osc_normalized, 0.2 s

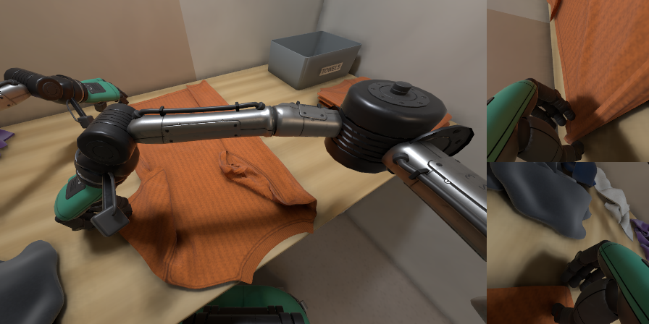R 330 265 19, 9 8 -99, -39 92 4, 29, tips 15 25 124, 21 69 125, 4 69 125, -13 70 122, -28 72 109. L 709 445 18, 41 41 -81, -77 64 -6, 29, tips 15 -25 124, 21 -68 125, 4 -69 125, -13 -70 121, -28 -72 109. Base. Head 0 34. Camera 213 0 346, 62 0 -78, 0 -100 0

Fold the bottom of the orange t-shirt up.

[-0.003, -0.005, -0.013, 0.000, 0.000, 0.000, 0.39, 0.000, 0.000, 0.000, 0.000, 0.000, 0.000, 0.000, 0.000, 0.000, 0.000, 0.000, 0.000, 0.000, 0.000, 0.000, 0.000, 0.003, -0.012, 0.000, 0.000, 0.000, 0.39, 0.000, 0.000, 0.000, 0.000, 0.000, 0.000, 0.000, 0.000, 0.000, 0.000, 0.000, 0.000, 0.000, 0.000, 0.000, 0.000, 0.000, 0.000, 0.000, 0.000]
